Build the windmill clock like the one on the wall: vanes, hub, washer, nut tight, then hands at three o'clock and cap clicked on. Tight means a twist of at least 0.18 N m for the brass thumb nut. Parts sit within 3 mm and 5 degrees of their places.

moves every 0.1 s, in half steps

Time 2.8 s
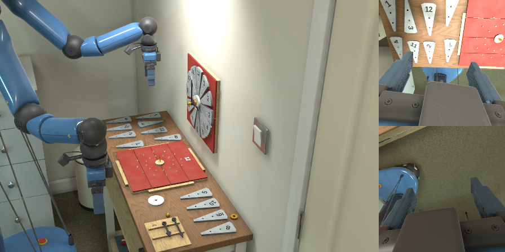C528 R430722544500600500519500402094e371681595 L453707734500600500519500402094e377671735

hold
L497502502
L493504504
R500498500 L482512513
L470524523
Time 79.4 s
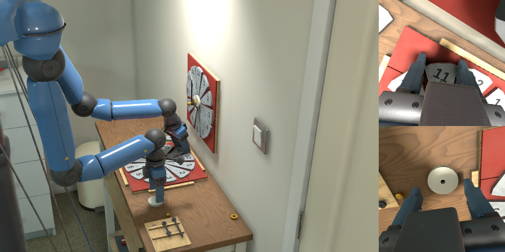C528 R466770617500600500466500594072e400715573 L489772702527594521562500422053e395708677

hold
hold
L498496501
L498488501
L499480503
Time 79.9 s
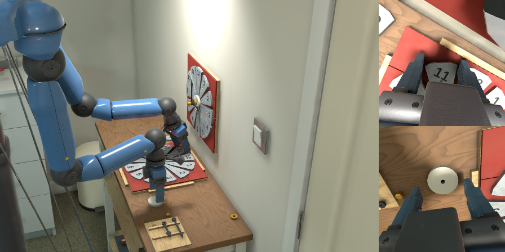C528 R466770617500600500466500594072e400715573 L489771702527594521562500422059e395708677

L497478511500502500500
L493482530502508499500
L485492556502516496500
L478498579503522493500
L473500598505526492500
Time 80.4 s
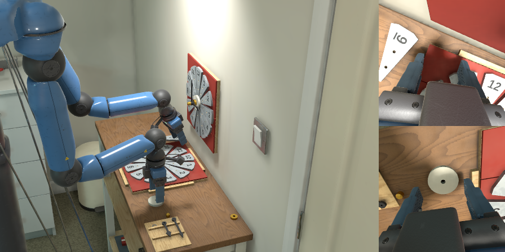C528 R466770617500600500466500594072e400715573 L485767717533593519551500414059e390709680

L473500598505524492500
L476500584504520495500
L484500559502516496500
L493498530501510497500
L497500511
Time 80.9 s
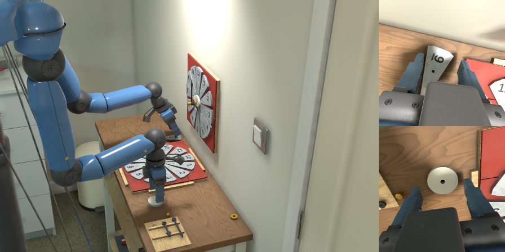C528 R466770617500600500466500594072e400715573 L481767734539591515537499407059e387710686

hold
L498500501
hold
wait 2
L511498503
L520500506
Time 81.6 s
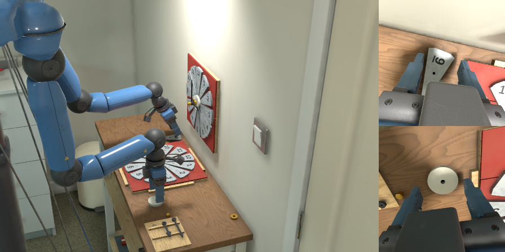C528 R466770617500600500466500594072e400715573 L482768734539591515537500407059e388709687

L525508511
L525520511
L516530507
L504534502
L500528500
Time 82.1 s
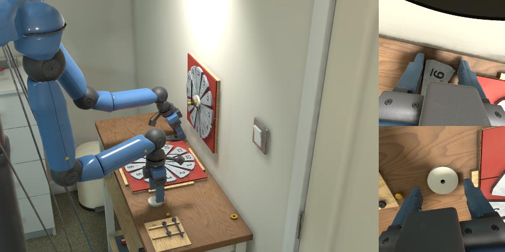C528 R466770617500600500466500594072e400715573 L486775736539591515537500407059e394707690

L499516498
L499508498
L500504500500500500485
hold
hold
hold
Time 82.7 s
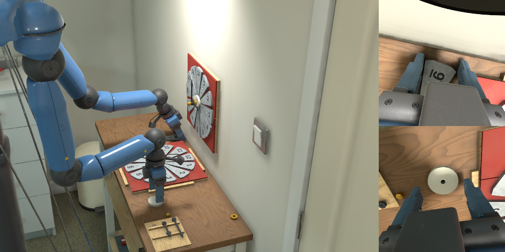C528 R466770617500600500466500594072e400715573 L486776736539591516537500407059e394706690

hold
hold
L499500498
L499492498500500500500
L496480498500496500500
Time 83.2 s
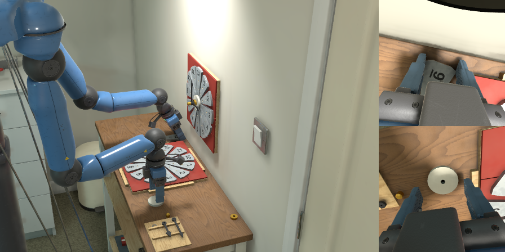C528 R466770617500600500466500594072e400715573 L486775736539591516538500407053e394706690

L488466491500482500500
L477460481500466500500
L464470468500446500500
L455486460500428500500
L449498454500418500500
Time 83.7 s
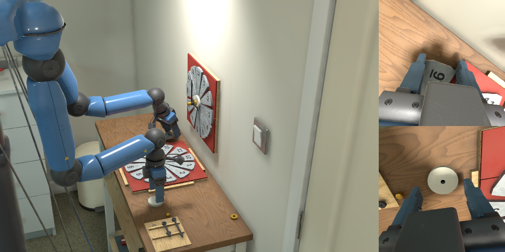C528 R466770617500600500466500594072e400715573 L478768729530591530571500430053e387710682

L446500453500414500500
L443500452500412500500
L443500452500410500500
L443502452498410501500
L446500453498414501500
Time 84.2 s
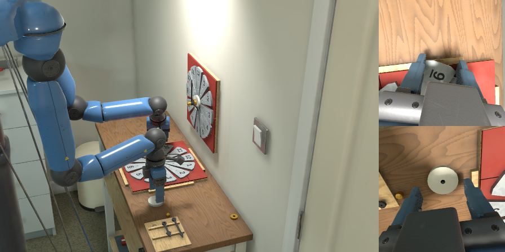C528 R466770617500600500466500594072e400715573 L463768716498591542600499506053e385711676

L454500458498426501500
L463500466498440501500
L478500478498462501500
L488500491500482500500
hold
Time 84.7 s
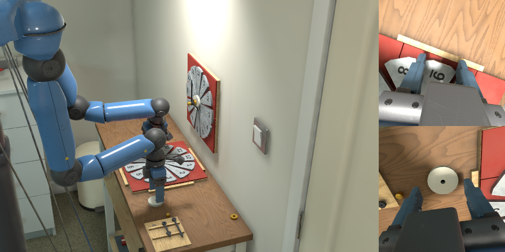C528 R466770617500600500466500594072e400715573 L454768708479591537586500551053e388711676

L499500498500498500500
hold
hold
hold
L498504501
L498506501
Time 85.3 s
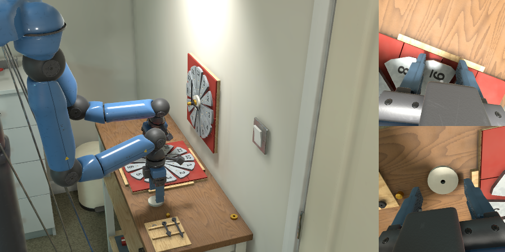C528 R466770617500600500466500594072e400715573 L454769708478591536586500552053e388711676

L498510501
L500514500
L500512500
L500506500
L500504500
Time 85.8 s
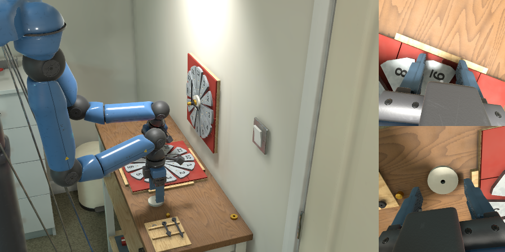C528 R466770617500600500466500594072e400715573 L454772709478591536586500552053e388711676

hold
hold
L500500500500502500510
L500500500500502500506
L500500500500500500500
hold
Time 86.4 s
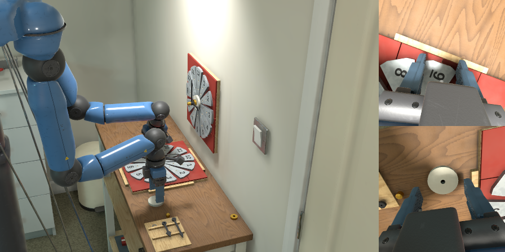C528 R466770617500600500466500594072e400715573 L454772709478591537586500551053e388711676

hold
hold
R500500500500500500495
R497506502 L498492501
R494514501 L498482501
